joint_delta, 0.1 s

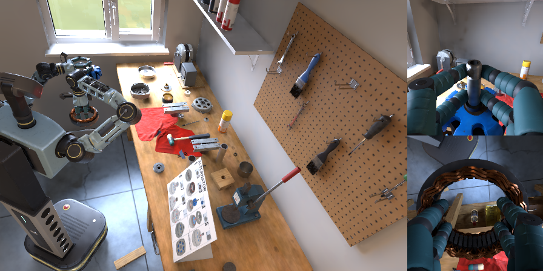R joints -54 146 92 119 126 -94 52, 313 -62 280, 0 0 -100, 82 57 0, 60, tips 17 -41 138, 19 35 138, -19 34 139, -19 -40 138. L joints 46 26 -22 128 -146 62 -68, 546 63 405, 82 -57 0, -57 -82 0, 8, tips 18 11 130, 19 -13 131, -19 -14 131, -19 12 130. Torso joints 729. Base. Camera -444 -836 1281, 68 11 -72, 35 -92 19

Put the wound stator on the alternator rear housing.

R504499504500505497502552t514447473i500569464m500569464r500437464 L502499501504498501502492t500478488i500535477m500536477r500467478 T501 B504503501
